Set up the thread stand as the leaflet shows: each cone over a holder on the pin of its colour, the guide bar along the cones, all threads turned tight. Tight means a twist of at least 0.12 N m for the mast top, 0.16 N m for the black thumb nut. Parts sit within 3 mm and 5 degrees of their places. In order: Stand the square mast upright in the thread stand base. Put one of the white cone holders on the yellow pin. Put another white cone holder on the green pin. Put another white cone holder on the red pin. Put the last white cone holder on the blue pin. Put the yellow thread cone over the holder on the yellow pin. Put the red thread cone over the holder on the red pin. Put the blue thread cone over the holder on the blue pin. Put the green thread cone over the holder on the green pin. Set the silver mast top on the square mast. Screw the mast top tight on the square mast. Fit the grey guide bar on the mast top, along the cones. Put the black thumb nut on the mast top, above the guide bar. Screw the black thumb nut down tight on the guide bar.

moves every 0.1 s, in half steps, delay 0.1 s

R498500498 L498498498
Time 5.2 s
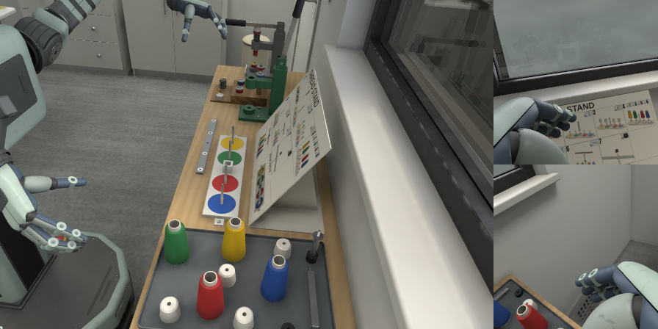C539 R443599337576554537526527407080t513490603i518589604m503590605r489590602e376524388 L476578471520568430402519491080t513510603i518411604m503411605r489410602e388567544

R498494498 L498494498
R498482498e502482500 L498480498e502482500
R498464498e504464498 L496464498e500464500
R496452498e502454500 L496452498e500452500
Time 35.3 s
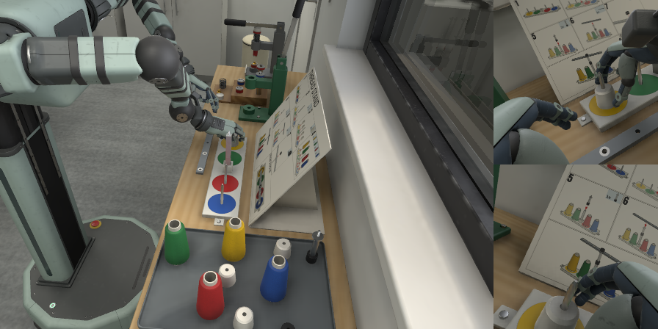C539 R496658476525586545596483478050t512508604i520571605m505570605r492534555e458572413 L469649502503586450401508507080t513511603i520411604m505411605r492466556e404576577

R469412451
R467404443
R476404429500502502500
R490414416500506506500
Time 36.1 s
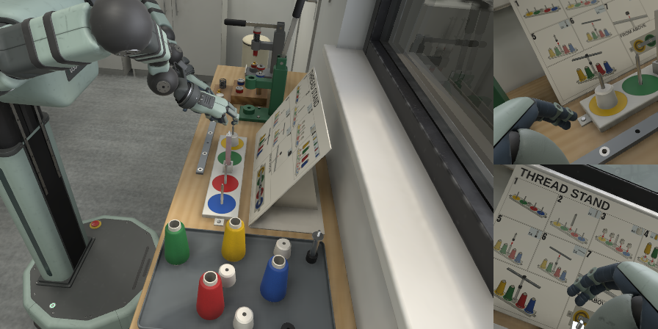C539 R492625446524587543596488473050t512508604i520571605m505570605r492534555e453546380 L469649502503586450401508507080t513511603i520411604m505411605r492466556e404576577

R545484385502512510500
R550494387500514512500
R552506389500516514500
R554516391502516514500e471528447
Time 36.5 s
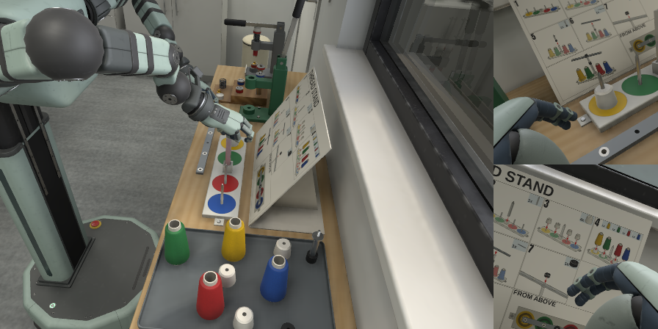C539 R501622421520588543593495465050t512508604i520571605m505570605r492534555e442547357 L469649502503586450401508507080t513511603i520411604m505411605r492466556e404576577

R554526391502514512500
R554536391502514512500
R554542397500514510500
R554550403500512508500
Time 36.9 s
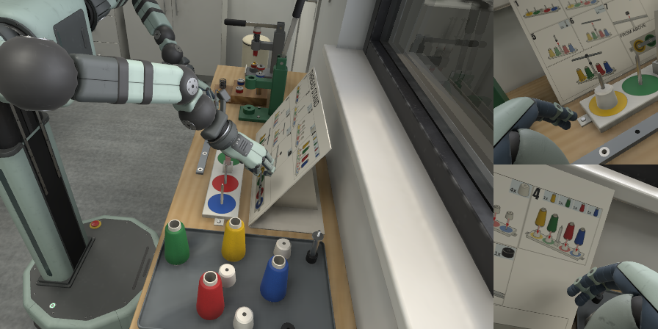C539 R513627398516589542589505455050t512508604i520571605m505570605r492534555e437552348 L469649502503586450401508507080t513511603i520411604m505411605r492466556e404576577

R554558409500510508500
R550564413502508506500
R542560429500506504500
R531556447500504502500
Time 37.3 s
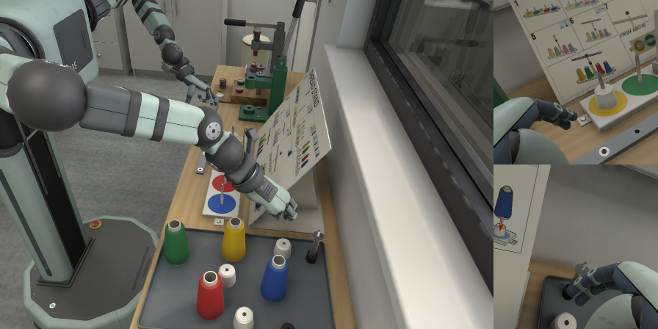C539 R525640378513590541585511448050t512508604i520571605m505570605r492534555e439560348 L469649502503586450401508507080t513511603i520411604m505411605r492466556e404576577

R521542470500504502500
R510528486
R502512496
R498504500
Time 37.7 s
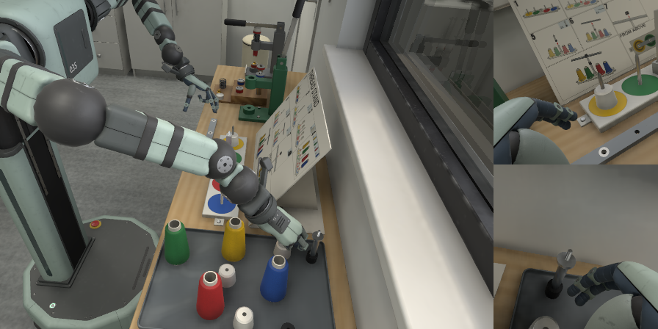C539 R530649370512590541583513446050t512508604i520571605m505570605r492534555e443567351 L469649501503586450401508507080t513511603i520411604m505411605r492466556e404576577

hold
hold
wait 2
R496514502
R496530506
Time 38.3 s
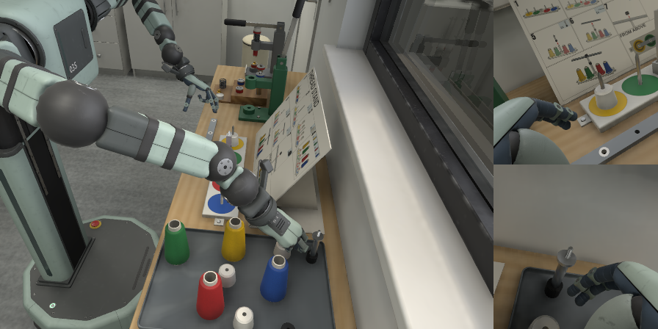C539 R530650370512590541583513446050t512508604i520571605m505570605r492534555e443567351 L469649502503586450401508507080t513511603i520411604m505411605r492466556e404576577

R498548508
R500554510t501502500i500499500m500498500
R498546510t501505500i500495500m500495500
R498528506t500509500i500492500m500491500
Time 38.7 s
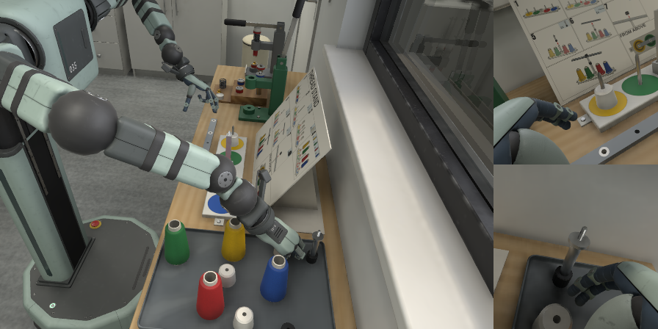C539 R530659372512591541583513446049t512508605i520571605m505570605r492534555e446573354 L469649502503586450401508507080t513511603i520411604m505411605r492466556e404576577

R498514502t500511500i500489500m500489500
Rt500501500i500497500m500498500
Rt500505499i500497499m500498499r500500499
Rt501510498i500497499m500496498r500500497
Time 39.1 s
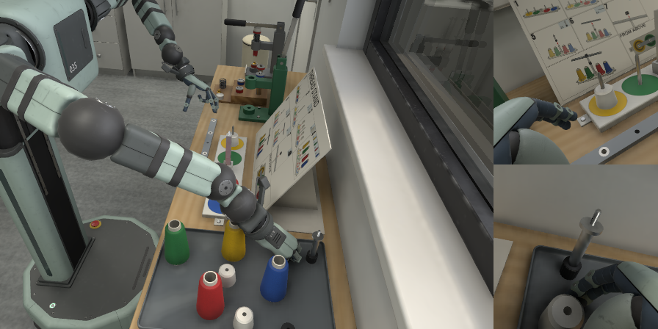C539 R530663373513590541583513446033t513516605i520562606m505562606r492534555e447575355 L469649502503586450401508507080t513511603i520411604m505411605r492466556e404576577

Rt501516497i499493499m500492498
Ri499493499
Rt501514497i499492499m500491498r500500498
Rt501515496i499491498r500500498
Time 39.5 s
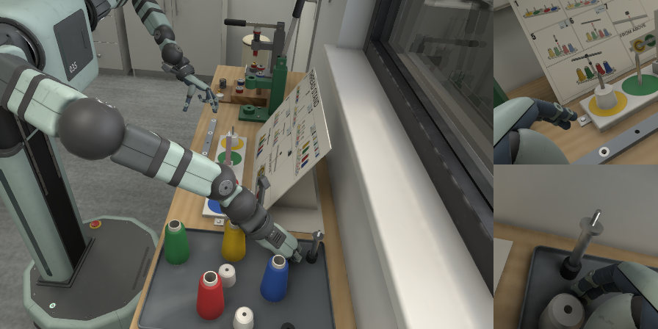C539 R530663373513590541583513446030t513518604i520561605m505561605r492534553e447575355 L469649502503586450401508507080t513511603i520411604m505411605r492466556e404576577

Rr500500498
Rt501516496r500500498
R498496500m500491497r500500498
R498486500r500500498e494502494
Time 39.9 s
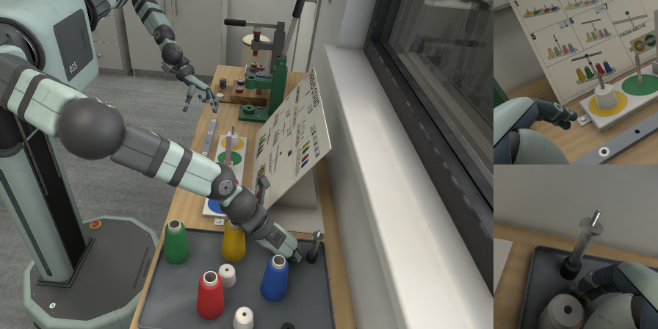C539 R530663373513591541583513446030t513518604i520560605m505561605r492534550e447575355 L469649502503586450401508507080t513511603i520411604m505411605r492466556e404576577

R498468500r500501498e494490490
R496444500500496500500e492466490
R492420506500490500500e486452484
R477404526500480500500e476440477
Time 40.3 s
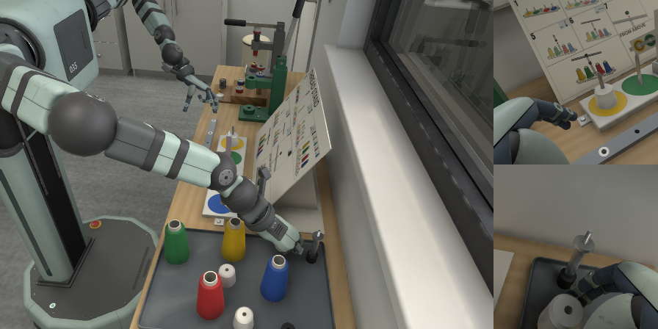C539 R530655373512591541585513448030t513518604i520560605m505561605r492535548e445572353 L469649501503586450401508507080t513511603i520411604m505411605r492466556e404576577

R463402545500470500500r500501499
R451410563500460500500
R444424575500454500500
R444440581500446500500
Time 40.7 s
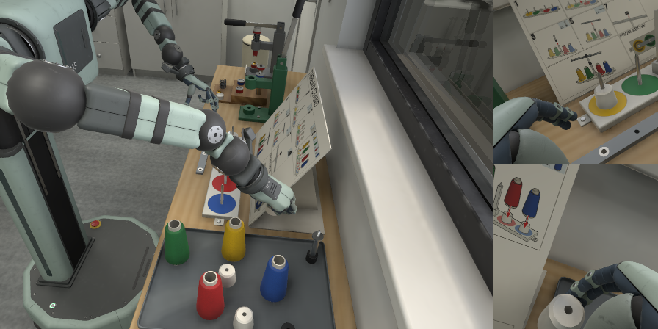C539 R521635384502590543595512470030t513518604i520560605m505561605r492536547e439559348 L469649502503586450401508507080t513511603i520411604m505411605r492466556e404576577

R446450583500442500500
R450460583500440500500
R454466579500440500500
R458472579500440500500
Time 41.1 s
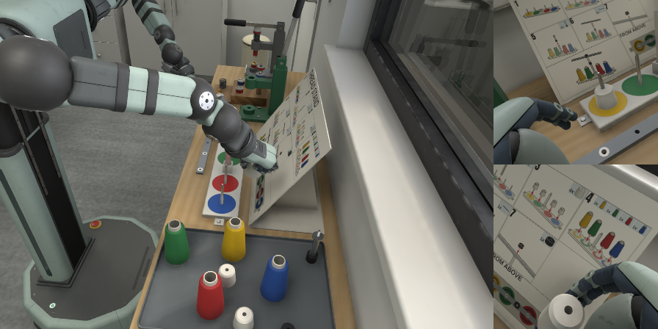C539 R510625402484591539598512512030t513518604i520560605m505561605r492536547e436551348 L469649502503586450401508507080t513511603i520411604m505411605r492466556e404576577

R462476581500440500500
R466480587500440500500e533494543
R468484593500442500500
R470492601500442500500
